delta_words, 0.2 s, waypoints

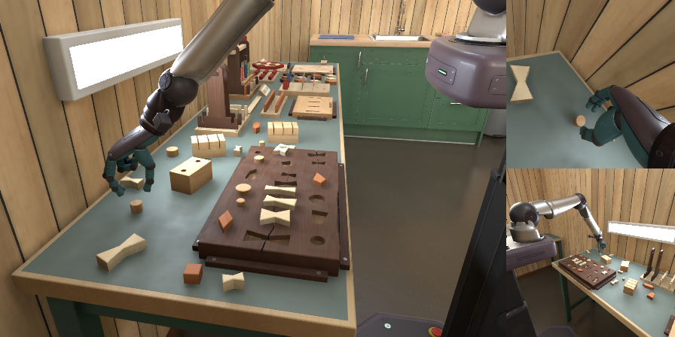R -257 369 678, 0 100 0, -99 0 -15, 38, tips 15 20 124, 24 73 125, 6 73 125, -10 40 66, -22 39 59. Base. Camera 429, 0 43 90, 100 1 0

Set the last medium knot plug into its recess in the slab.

R right 1 down 15 away 2 close 1t500501500i500500500m500500500r500499500l500500500 B500500500
